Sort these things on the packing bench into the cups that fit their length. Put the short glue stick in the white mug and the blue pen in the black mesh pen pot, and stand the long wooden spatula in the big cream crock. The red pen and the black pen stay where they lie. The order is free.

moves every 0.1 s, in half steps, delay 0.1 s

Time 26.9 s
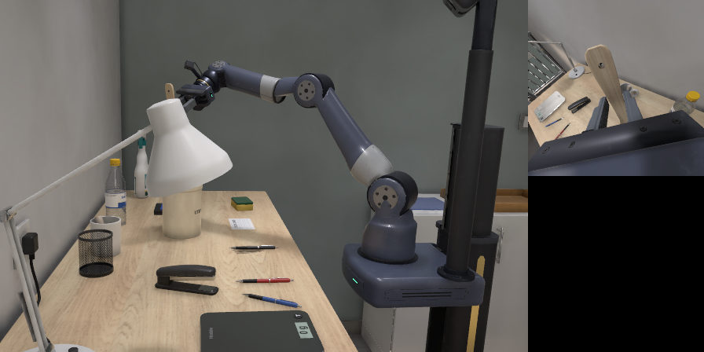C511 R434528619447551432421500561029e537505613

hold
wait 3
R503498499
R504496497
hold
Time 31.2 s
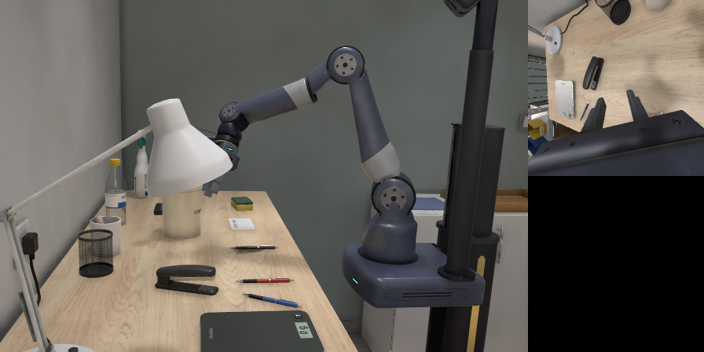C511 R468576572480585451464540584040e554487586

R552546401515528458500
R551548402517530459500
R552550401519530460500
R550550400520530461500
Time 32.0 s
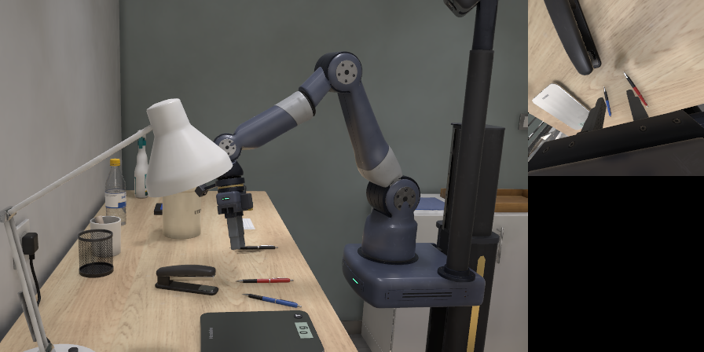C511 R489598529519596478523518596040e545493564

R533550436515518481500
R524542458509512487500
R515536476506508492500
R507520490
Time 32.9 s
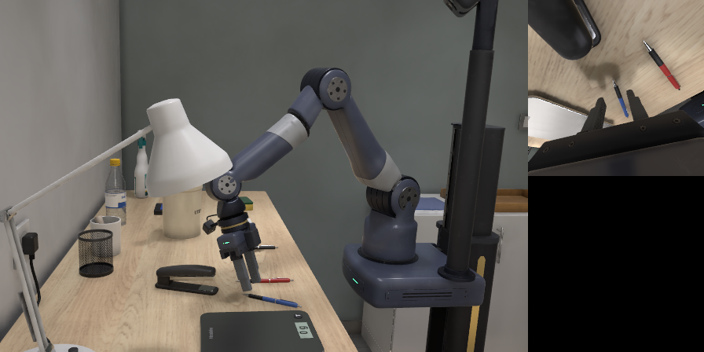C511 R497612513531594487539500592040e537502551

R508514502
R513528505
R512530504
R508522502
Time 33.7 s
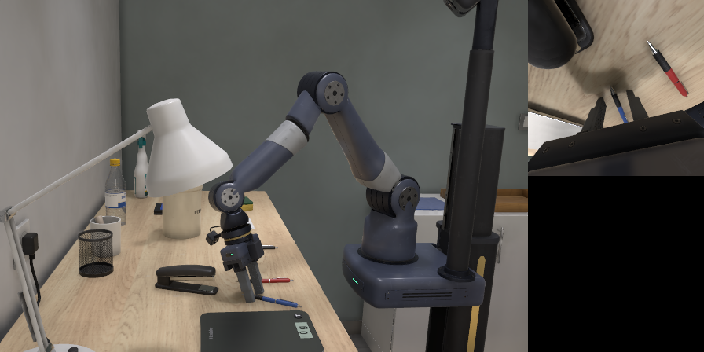C511 R499619513531594487539500592040e535504550

hold
hold
R501498503
hold
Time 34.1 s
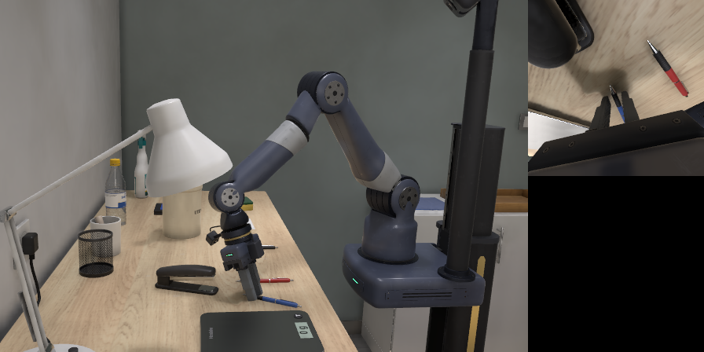C511 R499619513531594487539500592018e535504550

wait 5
R501498503
hold
hold
R501498503
hold
R501496503
R501476503
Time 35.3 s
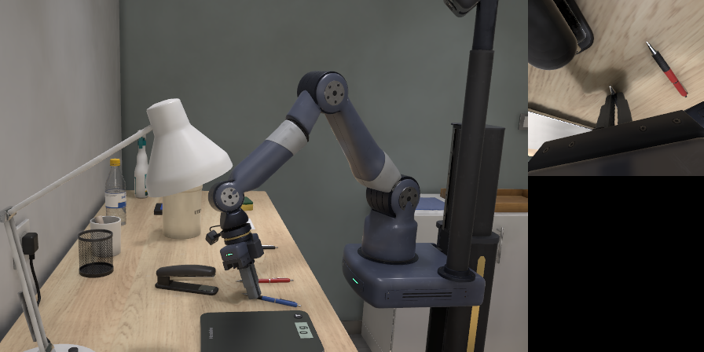C511 R499619513531594487539500592008e535504550

R498452504501500503500
R479434510502498514500
R456424515503496524500
R430418522507496535500
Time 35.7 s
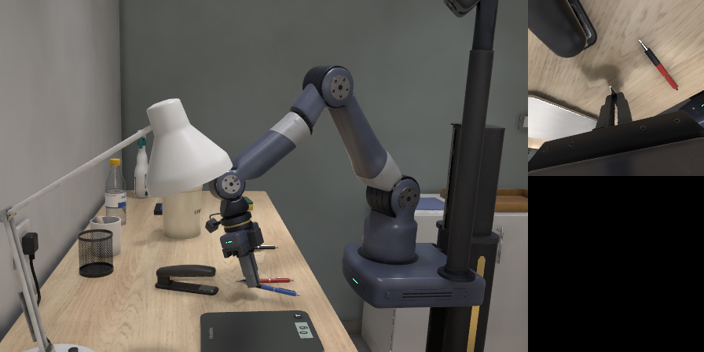C511 R497610514527595488539501592008e539500552

R413420529508496540500
R401422534510494546500
R397428534511494548500
R392430534512494551500
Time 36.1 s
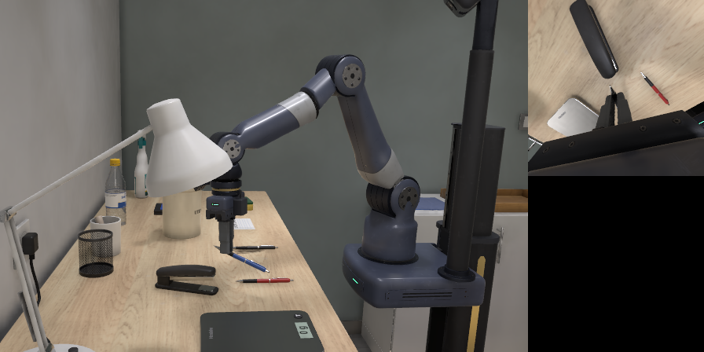C511 R479593520499600494534506594008e546494557

R391434536512496551500
R389434537514496552500
R389438535514494552500
R389440537515494553500
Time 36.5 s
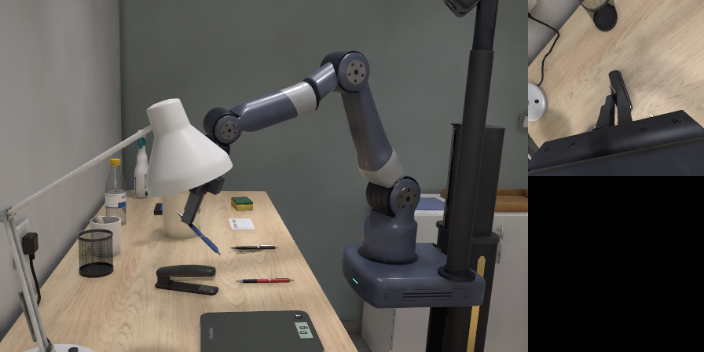C511 R455579527463593502527509596008e548492560

R386442538516496551500
R384444537516496551500
R383448538516496551500
R383456538515496549500
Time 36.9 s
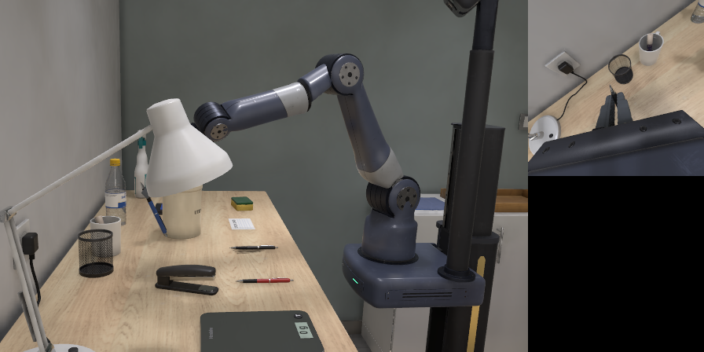C511 R430566535431572510521506598008e544494560

R386464538513498545500
R397482534512498538500
R417502529509498530500
R445520519507498522500
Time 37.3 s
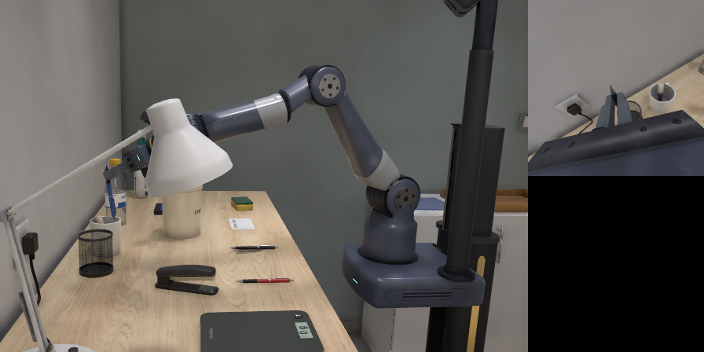C511 R406558543412546515518502598008e533502560

R472528510505500516500
R491520504
hold
hold
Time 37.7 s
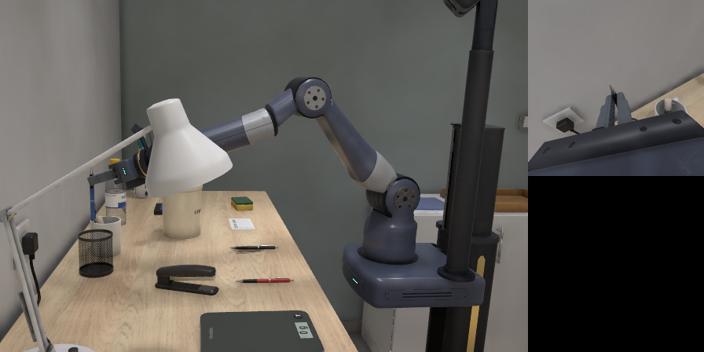C511 R398563545408534516517500599008e527508559

hold
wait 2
R504500502
hold
hold
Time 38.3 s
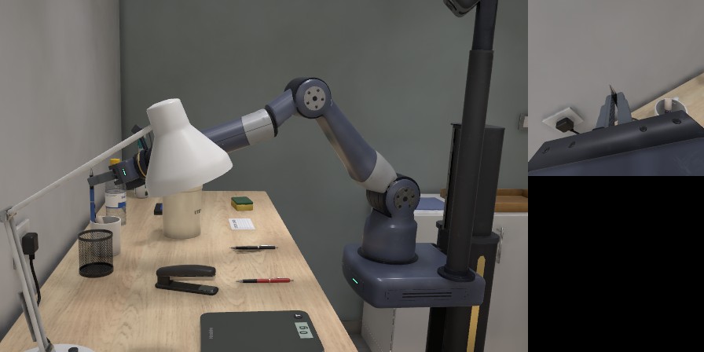C511 R398563545408535516517500599008e527508559

R502498501
hold
R502508501499500497500
R499524502499500493500
R494544503498500486500
R490560502496500478500
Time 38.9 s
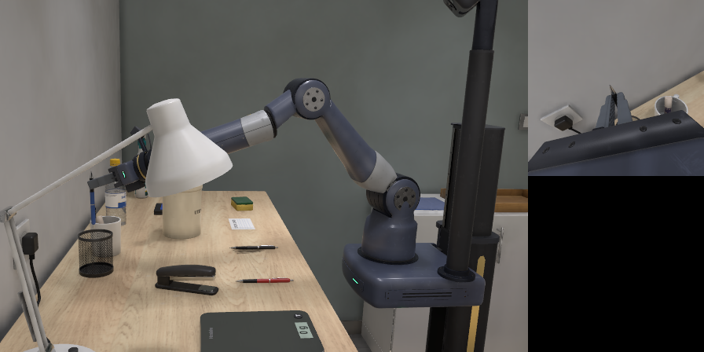C511 R398566545409537516517500599008e526509559

R490570502495498475500
R490572502495498475500
R491568504496500478500
R494558503497500480500
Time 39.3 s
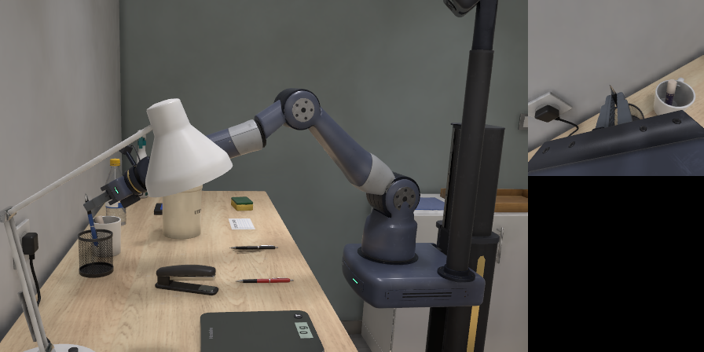C511 R395581545416553514517500599008e520516559

R496544503498500483500
R497530501498500487500
R499518502497500492500
hold
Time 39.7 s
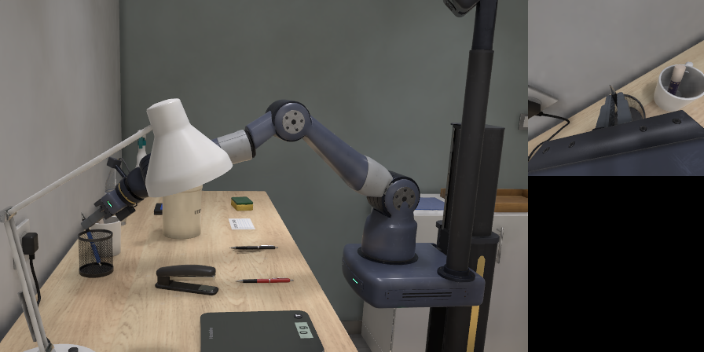C511 R394591546424563513517500599008e515523559

R502498501500500500512
hold
hold
hold
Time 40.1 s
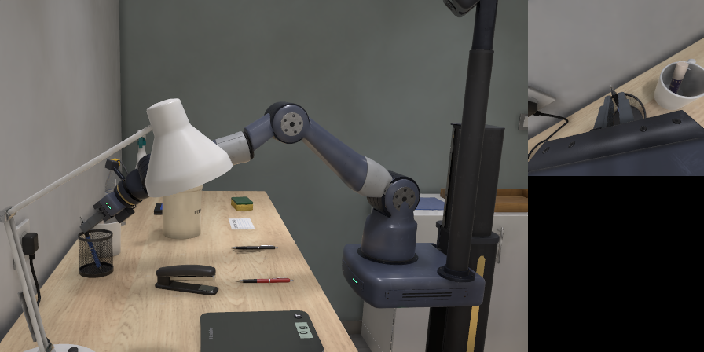C511 R394592546425565513517500599017e515523559

hold
hold
hold
hold
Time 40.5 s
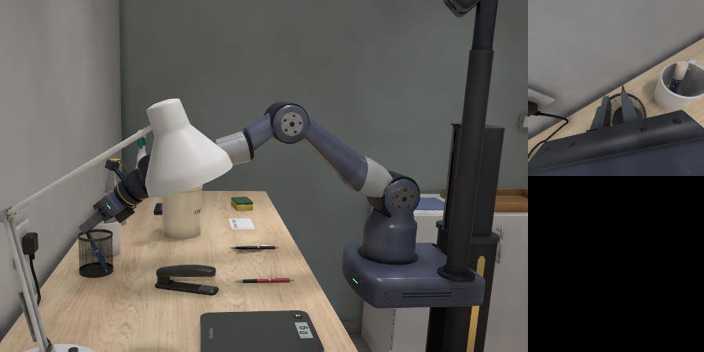C511 R394592546425564513517500599020e515523559

R503496504
hold
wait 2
R512480499
R526460498
